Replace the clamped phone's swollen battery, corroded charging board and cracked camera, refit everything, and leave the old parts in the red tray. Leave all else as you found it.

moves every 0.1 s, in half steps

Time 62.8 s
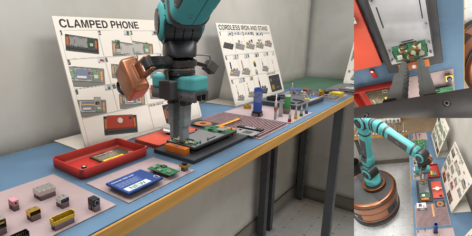C515 R498557420500600500576500435015

R499520497
R499512497
hold
hold
R501498498502500501485
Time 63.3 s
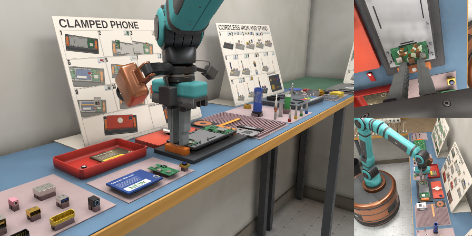C515 R498560419500600500576500435015

hold
hold
R501498498500500500500
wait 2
R501494498
R501488498
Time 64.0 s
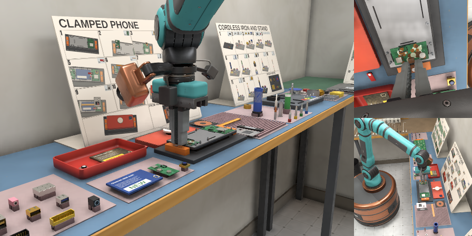C515 R498560419500600500576500435008

R501480498
R501476498
R501482498
hold
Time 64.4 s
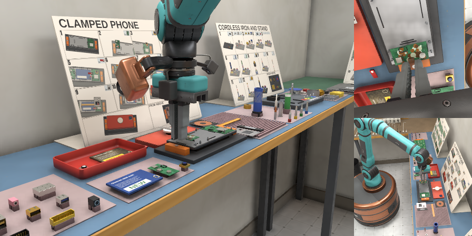C515 R498556420500600500576501435008

hold
hold
R486486492
R465478485
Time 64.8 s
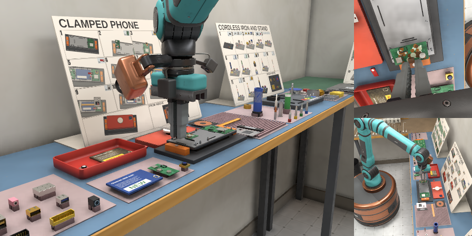C515 R498556419500600500576500435008

R435476475
R409484468
R392490463
R384494462499500502500
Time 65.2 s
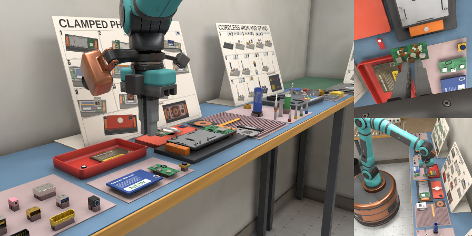C515 R483553414500600501576500435008

R384496460
R384500460
R386506461
R390518463
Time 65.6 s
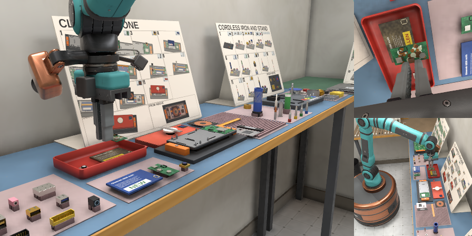C515 R460554407500600500576500435008

R413538470498498504500
R439558479
R470556489
R487542495
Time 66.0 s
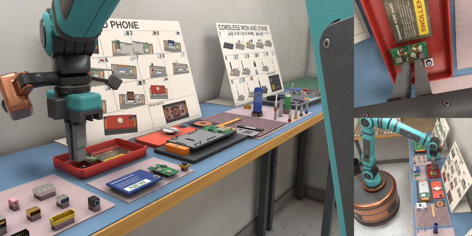C515 R449563403499600499577500436008

R498520495
hold
hold
hold
R501498498500500500510
